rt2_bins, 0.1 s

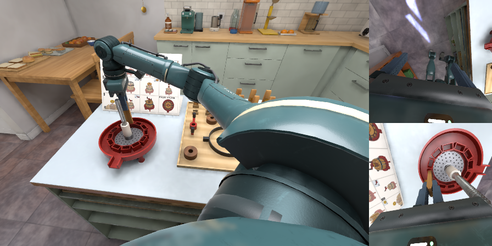R 583 -299 163, 0 1 -100, -75 67 0, 11. L 413 225 341, 0 0 -100, 0 -100 0, 110. Base. Head -50 41. Camera 84 -64 512, 49 -58 -66, -76 -65 0

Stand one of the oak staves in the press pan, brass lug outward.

0 128 128 128 128 128 128 239 128 128 128 128 128 128 0 128 128 128 128 128
